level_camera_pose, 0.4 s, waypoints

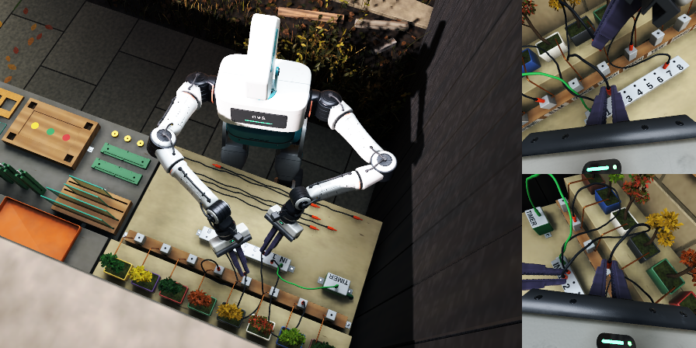R -36 1617 333, 29 78 -55, -86 -4 -50, 10. L 42 1653 413, -42 77 -48, -70 6 71, 10. Base. Camera 1793, 1 92 39, 100 -2 0
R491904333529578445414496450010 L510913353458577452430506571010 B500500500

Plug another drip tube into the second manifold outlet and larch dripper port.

R492919332533572439412500452000 L510927353453571448426500567000
